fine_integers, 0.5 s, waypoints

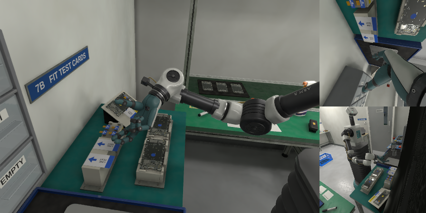R 611 -177 240, 63 75 20, 4 23 -97, 96, tips 15 -12 123, 24 105 124, 6 106 125, -10 40 66, -21 39 60. Base. Camera 441 310 594, 9 -85 -51, -99 -13 4
61076,-17724,23963,-12741,5485,-4813,9600,1506,-1226,12300,2399,10540,12434,611,10631,12534,-996,4029,6619,-2109,3892,5959,0,0,0

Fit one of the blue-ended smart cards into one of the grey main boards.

59666,-24907,17144,-16133,6689,-5820,9600,1492,-1200,12307,2404,10540,12434,594,10631,12533,-1005,4029,6639,-2080,3893,5940,-7,-20,0
